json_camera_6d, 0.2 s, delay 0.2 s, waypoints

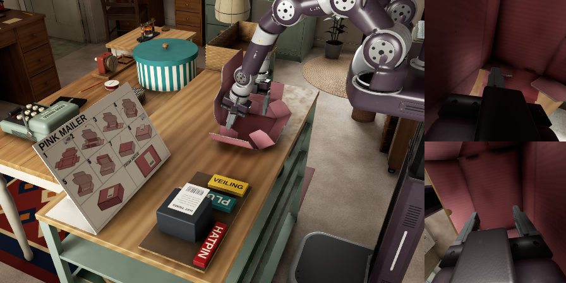R 164 -126 1513, -6 89 45, -91 -24 33, 76. L 64 -62 1430, -22 72 66, 89 43 -17, 0. Base. Camera 1689, 0 -83 -56
{"right": {"position": [0.164, -0.126, 1.513], "rotation": [-0.403, 0.391, -0.827, -0.913, -0.235, 0.334], "gripper": 0.076}, "left": {"position": [0.064, -0.062, 1.430], "rotation": [0.407, -0.548, 0.731, 0.887, 0.428, -0.173], "gripper": 0.000}, "base": [0.000, 0.000, 0.000]}

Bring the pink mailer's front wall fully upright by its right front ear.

{"right": {"position": [0.246, -0.182, 1.534], "rotation": [-0.406, 0.510, -0.758, -0.914, -0.230, 0.335], "gripper": 0.076}, "left": {"position": [0.062, -0.056, 1.433], "rotation": [0.407, -0.548, 0.731, 0.887, 0.429, -0.172], "gripper": 0.000}, "base": [0.001, 0.000, 0.001]}
